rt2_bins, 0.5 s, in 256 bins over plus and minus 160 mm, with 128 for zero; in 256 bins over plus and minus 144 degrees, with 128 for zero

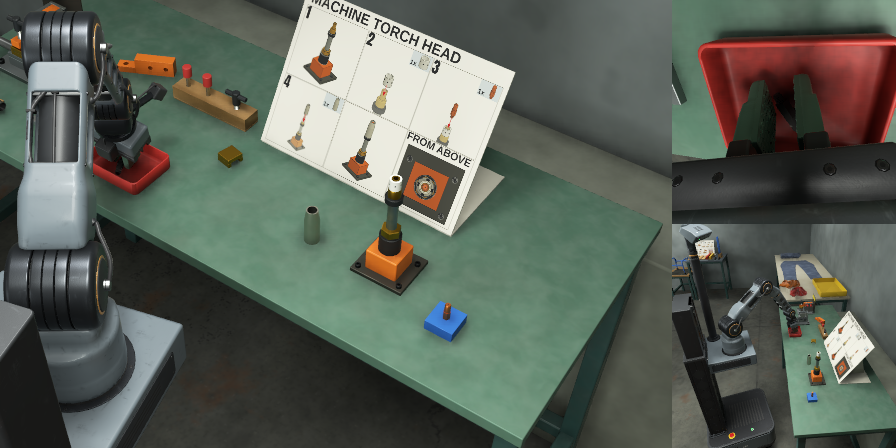R 561 199 29, 32 13 -94, -13 -98 -17, 19. Base. Camera -646 -593 1261, 67 21 -71, 33 -94 3

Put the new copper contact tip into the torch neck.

0 126 118 176 128 128 128 204 128 128 128
